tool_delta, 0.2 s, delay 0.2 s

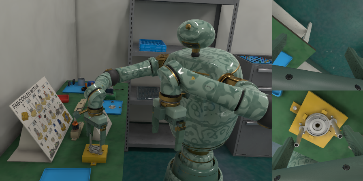R -155 576 966, 0 100 1, -71 0 70, 91. L 116 402 695, 0 100 0, 51 0 -86, 110. Base. Camera 672, 2 33 94, 100 -5 0

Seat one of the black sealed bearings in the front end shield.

R500500489500500500499 L500500500 B500500500
